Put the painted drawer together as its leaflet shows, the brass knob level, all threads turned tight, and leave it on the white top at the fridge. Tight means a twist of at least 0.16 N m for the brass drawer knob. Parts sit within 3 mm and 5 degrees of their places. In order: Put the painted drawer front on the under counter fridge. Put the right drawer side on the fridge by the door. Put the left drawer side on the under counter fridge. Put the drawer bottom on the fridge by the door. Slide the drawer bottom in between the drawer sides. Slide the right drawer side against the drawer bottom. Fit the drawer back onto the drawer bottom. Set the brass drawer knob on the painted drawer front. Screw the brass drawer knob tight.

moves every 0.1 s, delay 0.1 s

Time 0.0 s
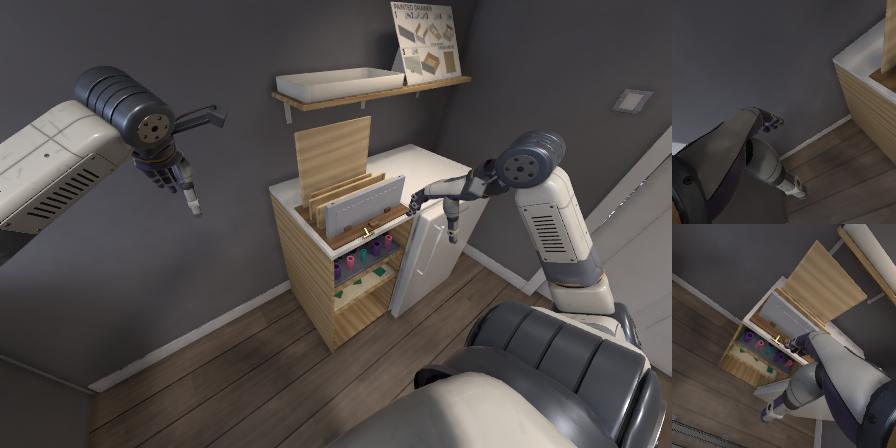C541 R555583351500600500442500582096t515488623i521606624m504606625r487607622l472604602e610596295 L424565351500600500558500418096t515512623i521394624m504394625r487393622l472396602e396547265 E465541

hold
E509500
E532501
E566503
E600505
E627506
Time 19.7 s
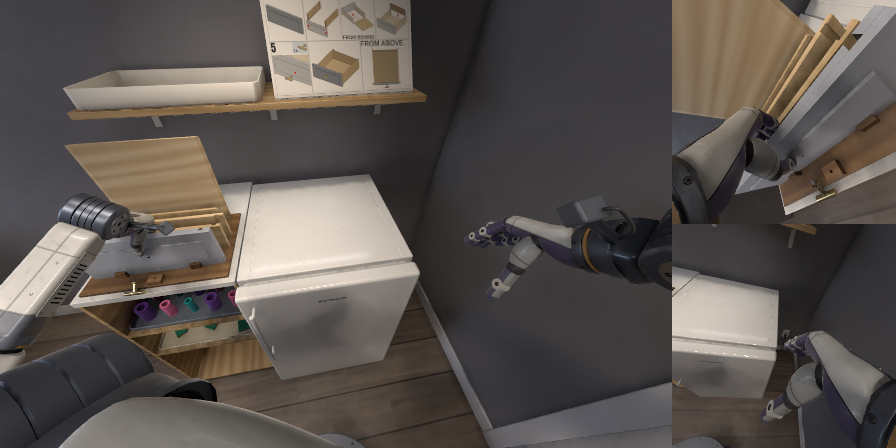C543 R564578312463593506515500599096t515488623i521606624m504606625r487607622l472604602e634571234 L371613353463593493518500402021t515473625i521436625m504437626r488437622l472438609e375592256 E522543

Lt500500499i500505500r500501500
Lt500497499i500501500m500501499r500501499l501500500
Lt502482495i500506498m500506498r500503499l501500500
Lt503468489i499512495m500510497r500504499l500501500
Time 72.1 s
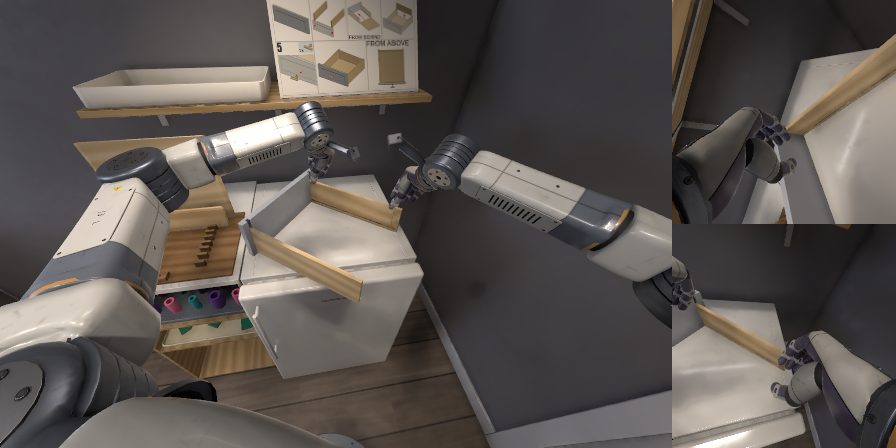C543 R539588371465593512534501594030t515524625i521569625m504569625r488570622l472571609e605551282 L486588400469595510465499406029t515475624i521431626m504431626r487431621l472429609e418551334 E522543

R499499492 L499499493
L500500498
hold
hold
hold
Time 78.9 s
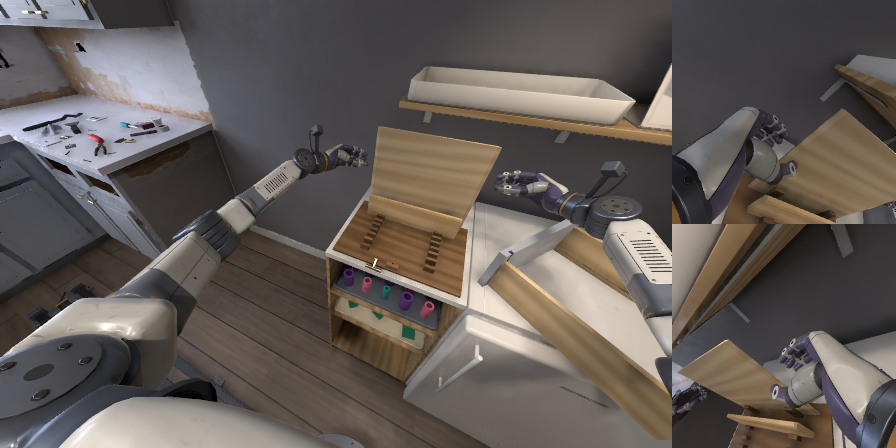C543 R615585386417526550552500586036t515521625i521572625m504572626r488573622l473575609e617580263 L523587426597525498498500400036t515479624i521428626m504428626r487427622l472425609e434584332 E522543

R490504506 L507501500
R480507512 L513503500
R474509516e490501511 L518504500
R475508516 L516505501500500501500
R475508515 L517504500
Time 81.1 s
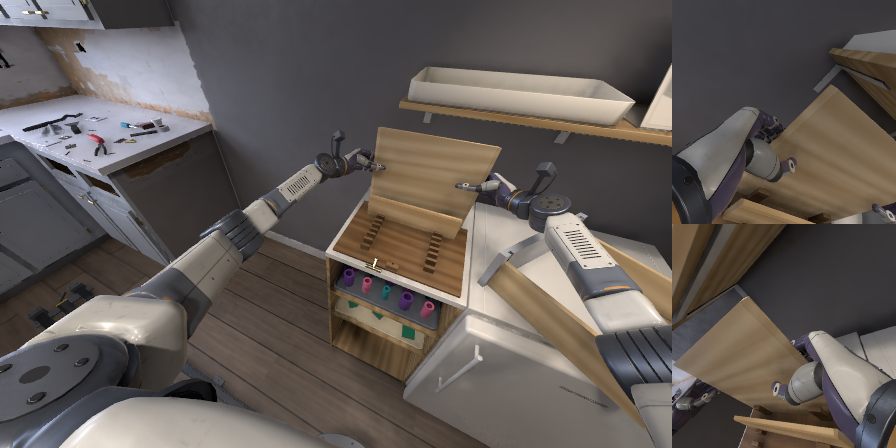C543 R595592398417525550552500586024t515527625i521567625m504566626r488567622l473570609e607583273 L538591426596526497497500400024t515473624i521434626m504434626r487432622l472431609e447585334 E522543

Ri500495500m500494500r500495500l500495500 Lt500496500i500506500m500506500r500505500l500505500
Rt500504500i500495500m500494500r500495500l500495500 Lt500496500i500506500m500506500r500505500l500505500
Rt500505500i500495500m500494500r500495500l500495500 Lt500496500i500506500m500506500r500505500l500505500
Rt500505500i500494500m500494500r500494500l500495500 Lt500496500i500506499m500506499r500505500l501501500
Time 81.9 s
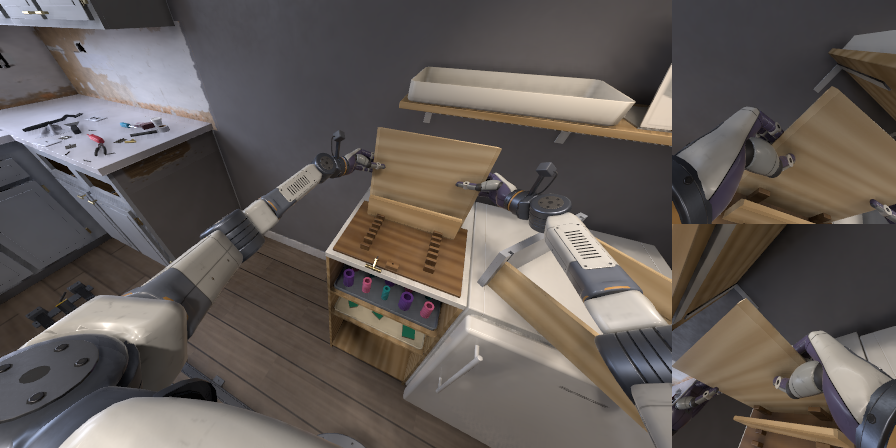C543 R595592398417525550552500586005t515534625i521554626m504553627r487554622l473557609e607583273 L538591426596526497497500400005t515467624i521448625m504446625r486444623l473437609e447585334 E522543

Rt503530488i499488494m501493496r500496498 Lt505465482i499515492m501509495r502508496l500503499
Rt505539480i499484491m501489494r501493497l501497499 Lt505466483i498516492m501510495r501507497
Rt505537481r502492496l502495498 Lt505468484
Ri500483492r502493497 Li501517492
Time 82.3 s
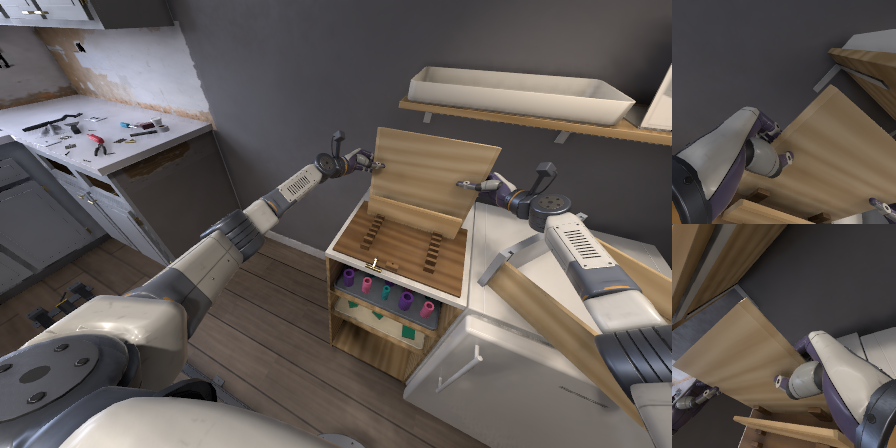C543 R595592398417525550551500586000t515537624i518552624m504553626r487553623l472554610e606583273 L538591426596526497497500400001t514463623i519448624m505446625r487443622l472438609e447585333 E522543

R500500500l502496499
hold
hold
hold
hold
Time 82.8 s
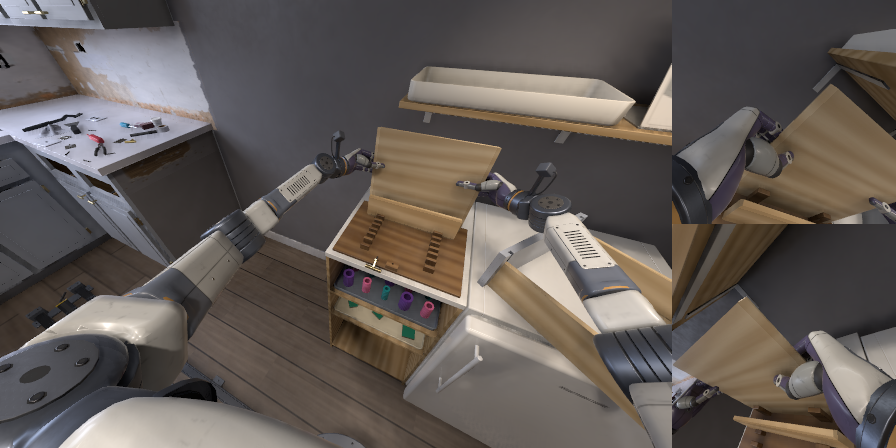C543 R595592398417525550551500586000t515537624i520552625m504553625r488553623l473554610e606583273 L538591426596526497497500400001t515463623i522448624m505446625r487443622l472438609e447585333 E522543

R499499499
hold
Lr501508496l501503499
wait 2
R498488499 L499489500
R498477499 L499478500500499500500
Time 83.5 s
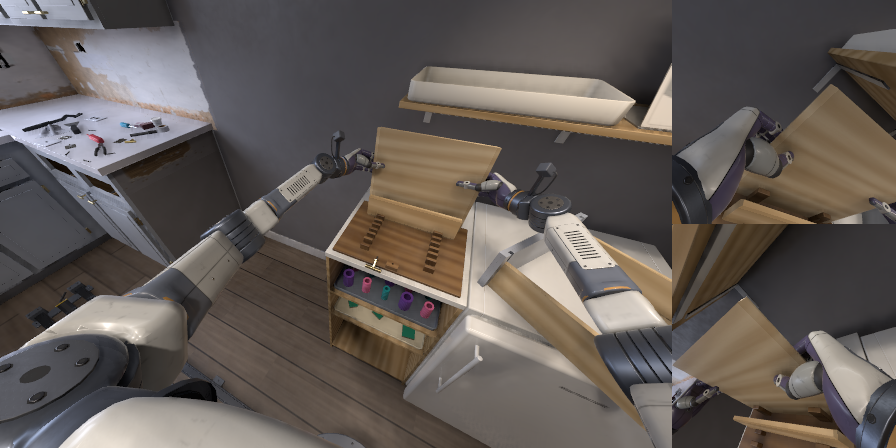C543 R595592398417525550551500586000t515537624i520552625m504553626r488553623l473554610e607582272 L538591426596526497497500400001t515464623i522449624m505446625r487443622l473438609e446584333 E522543

R498468498501501500500 L498468499501499499500e489483506
R498467496502501499500t504535482i499484492r501492496l501495498 L498468496501499499500e487483506
R497466492503501498500e517485491 L497467493502499499500e484486504
R495465489503500498500 L495467490504499499500e481488502
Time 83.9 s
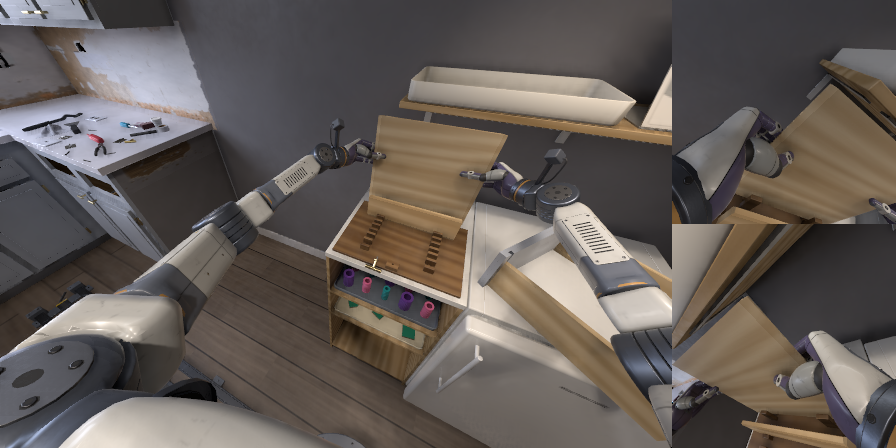C543 R595580397418525551552497585000t515537624i524552625m504552625r488553622l472553610e612577270 L537579425597525498497502400001t515464623i522449624m505446625r487443622l473438609e441578335 E522543

R492468483503500499500i494487493m500490495r500493496l502496498 L492468484504499498500e474488500
R490470478502500499500 L489471478e469487499
R488477473498500501500i494484492r500496498 L488477473497500501500t504469485l500500501e466484497
R487483470493500504500i498480490r501496498l501500500 L487484470493500504500i497519490r501503499e467483496
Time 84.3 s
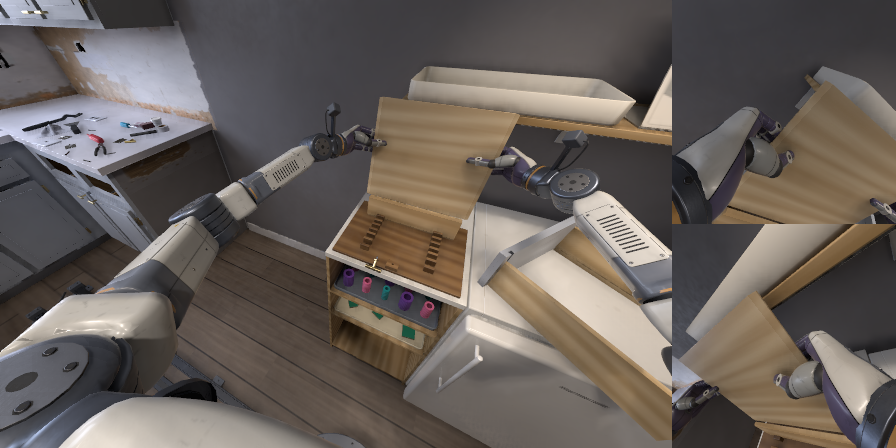C543 R591568390418525552552493585000t515539624i521555625m503552626r487550621l473550608e621571262 L534567418597523499498506400001t516463623i522447625m505448624r488447620l474440608e430573335 E522543

R487490467488500506500 L486490468489499506500e469483495
R487493467486500507500 L486493468486499507500i497520490l499501500
R488496470485500508500i500479490l499500500 L487495471485500507500
R490498474484500508500 L489498475485500507500
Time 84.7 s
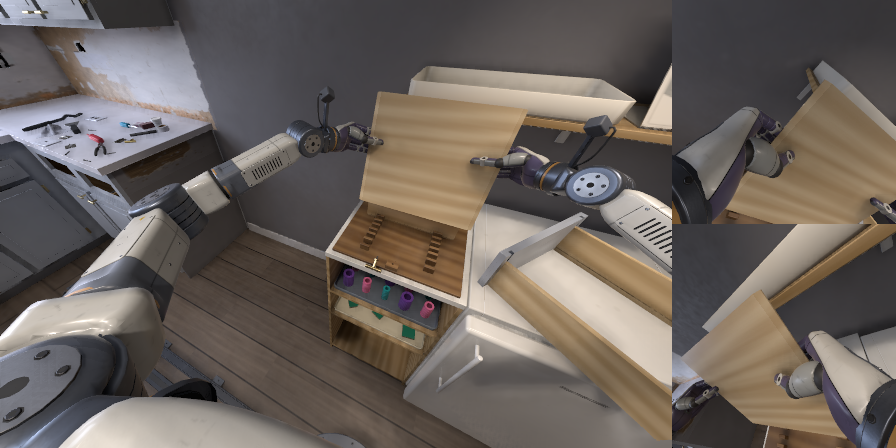C543 R586564377416526548552511585000t515539624i519555625m502552626r487551621l474551609e629561252 L529564405595531495498489401001t516463623i522447625m505448624r488446621l473440609e419567333 E522543

R492501479484499508500 L491500480485500507500r500504498l500502500
R494503483485497508500 L493502484484501508500
R495504485486496509500 L494503486484502507500
R495504486486496509500t503533483 L495504487484503507500l500502499
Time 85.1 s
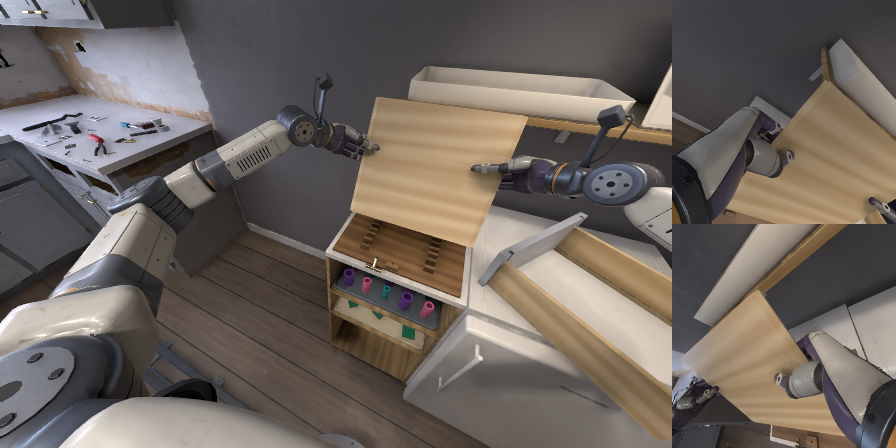C543 R582565369412526540547534581000t516539624i521555625m502552626r487551621l473551609e631558249 L525564397592538486499468405001t516463623i522447625m505448624r488447621l473442609e417563333 E522543

R495505486486496509500e501497498 L494505487484503507500
R495505486486496509500e501496498 L494504486484503506500
R495506485486496510500 L494505485484503506500
R495507485486496510500 L494505485484503506500
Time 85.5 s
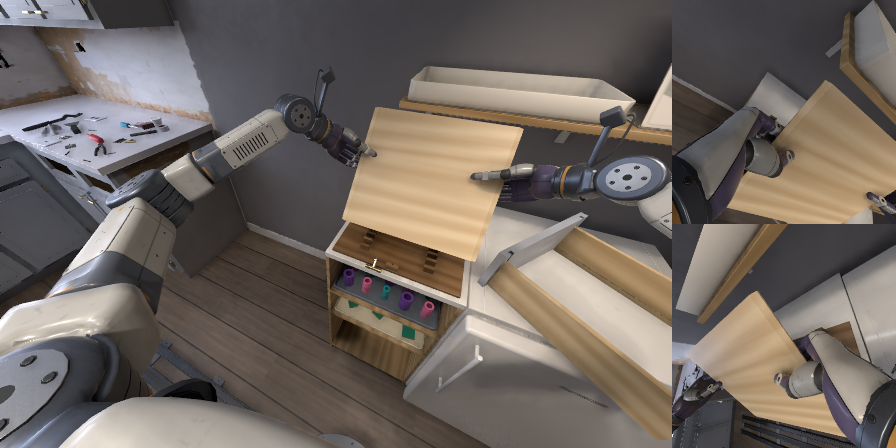C543 R580567363407521531538555574000t516539624i521555625m502552626r487551621l473551609e631558248 L523567391588541474499448415000t516463623i522447625m505448624r488447621l472443608e418561333 E522543

R494507485487496510500 L494505486484503506500t502470485
R494507485487497510500 L494506486484502506500
R495509485487497510500t502533483m502489494r501497499 L495508487484502506500
R496510486487497510500 L495510488483502506500e507496503
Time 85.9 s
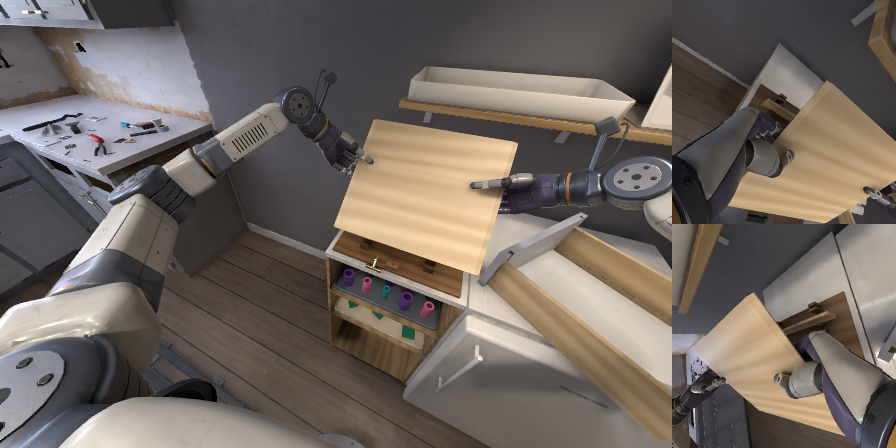C543 R577570356404513524525573564000t516539624i521554625m502552625r488550621l473551609e632559247 L520569384583541462501430428000t516463623i522447625m505448624r488447620l472443608e419559334 E522543

R496512488487497511500 L496511489483503505500e509496504
R497513489487497511500 L496512490484502505500
R497514489487498511500 L496513490484502505500
R496515488487498511500 L496514489483502506500
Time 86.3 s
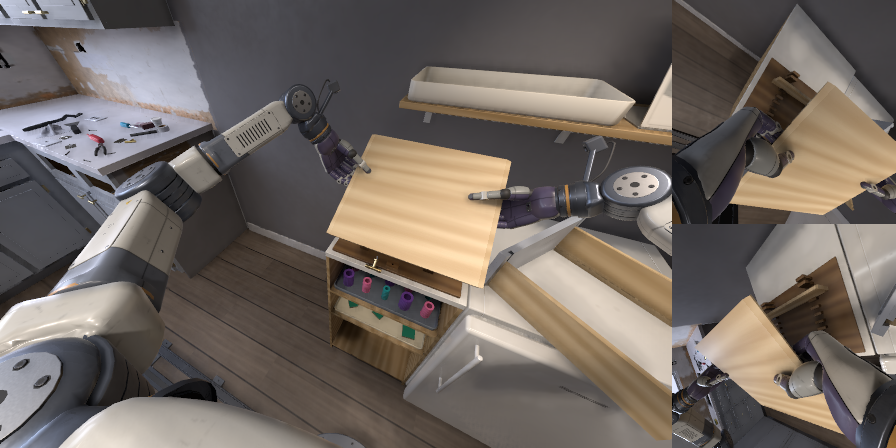C543 R576575351402502519511586549000t515538624i521554625m502552625r488550621l473551609e631563247 L519574379579536451505416446000t516463623i522448625m505448624r488447620l472443608e422559335 E522543

R496514488487498511500 L496514489483502505500
R496515488487498511500 L496514489484501505500
R496514488487499511500 L496514489484501505500
R495515487487499512500 L496514489484501505500
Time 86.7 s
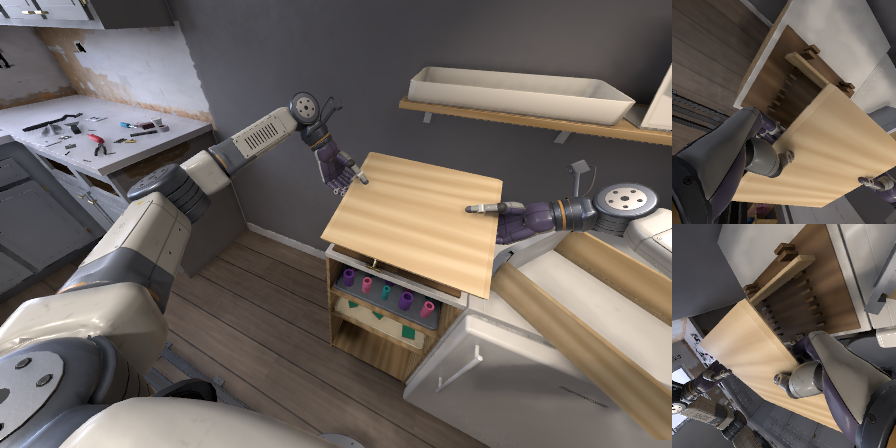C543 R574581346402490518496594533000t515538624i521554625m502552625r488550621l473551609e631567246 L517579375576529442510406467000t516463623i522448624m505448624r488447620l473443608e426561336 E522543

R495514487488499511500 L496514488484501504500
R496513488490499510500e501506494 L496513489485501504500
R497509490492499509500 L497510491488500502500
R498506493495500508500 L498506494492500501500
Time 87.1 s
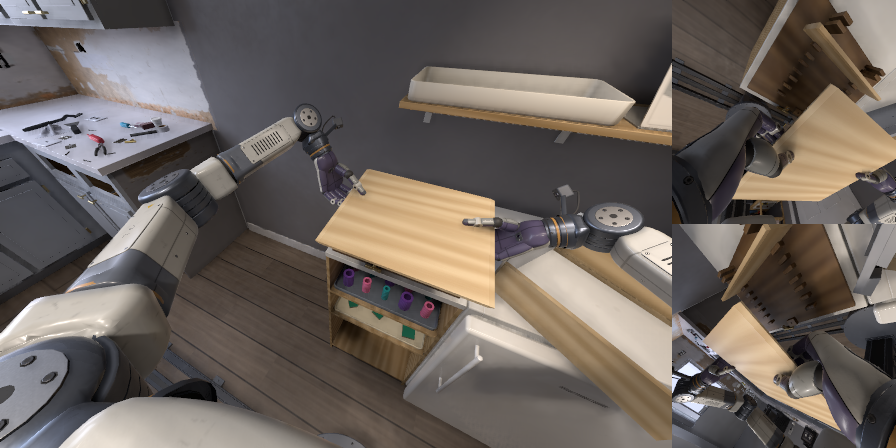C543 R572586342404479520482597517000t515538624i521554625m502552625r488550621l473551609e631569244 L515584370574520436516402488000t516463623i522448624m505448624r488447620l473443608e428564336 E522543

L498503497496500500500
hold
Rt501535482m503489494 L499500500
hold
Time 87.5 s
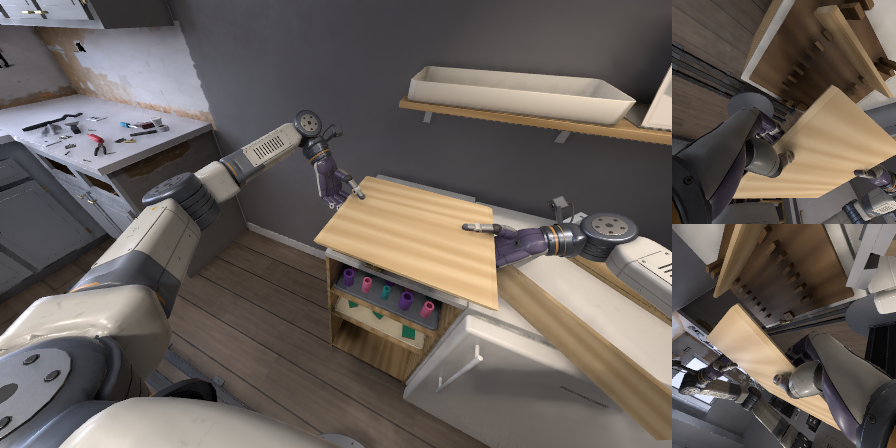C543 R572586341405475521478596514000t515538624i521554625m502551625r488550621l473551609e631570244 L515586369574516435516401493000t516463623i522448624m505448624r488447620l473443608e428565336 E522543

hold
Rm501490495r500499499 B500497498
R500500499 B499490491
R501500499 B498480481
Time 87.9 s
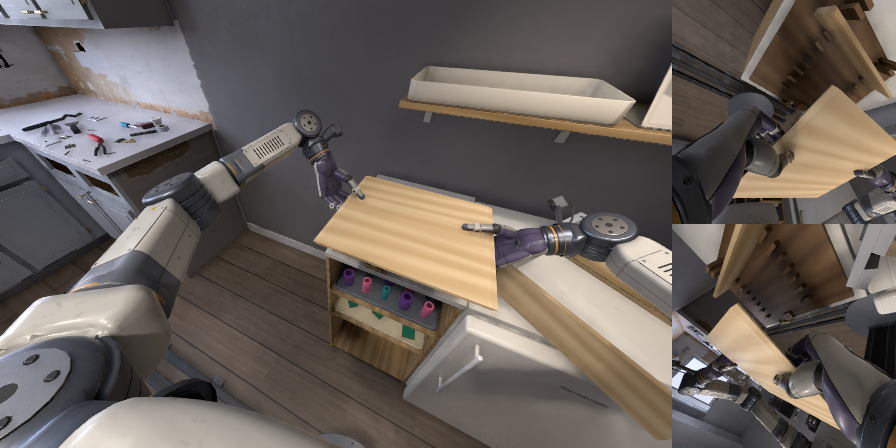C543 R572586341405475520478597514000t515538624i521554625m503552625r488550621l473551609e633570242 L515586369574516435515401493000t516463623i522449624m505448624r488447620l473443608e430565336 E522543

B498468470
B498458461
B499448454
B500441447
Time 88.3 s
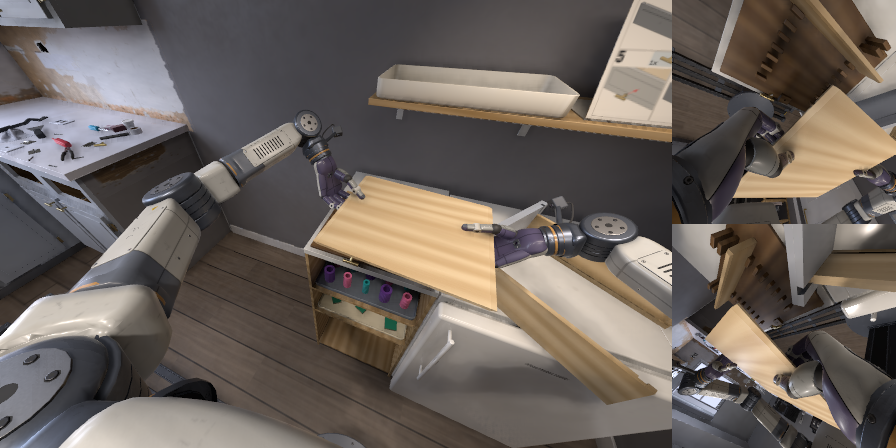C543 R572587340405475521478597514000t515538624i521554625m503552625r488550620l473551609e635570240 L515586369574516435515401493000t516463623i522449624m505448624r488447620l473443608e434565336 E522543

B502436443
B505433439
B509431437
Rm502489494r500499500 Lt502470486m500508496r501503499 B512434439
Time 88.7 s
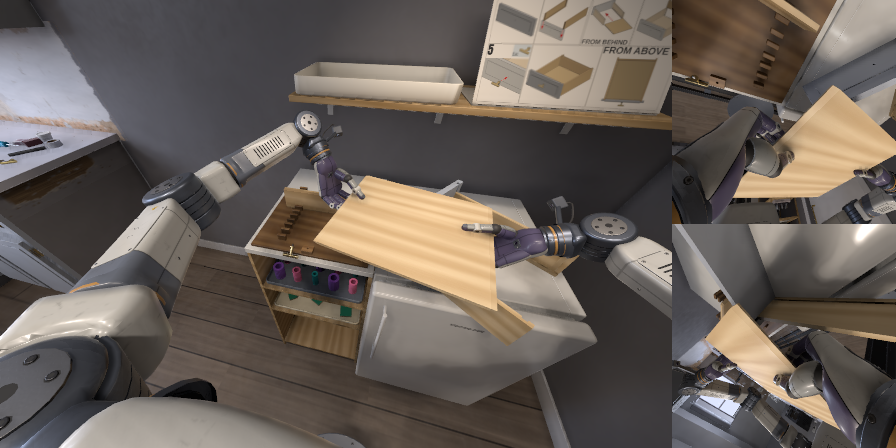C543 R572587341405475521478596514000t515538624i521554625m503552625r488550620l473551609e636570240 L515585369574517435516401493000t516463623i522449624m505448624r488447620l473443608e435565337 E522543

B514437441
B515441445
B516448450
B515458459
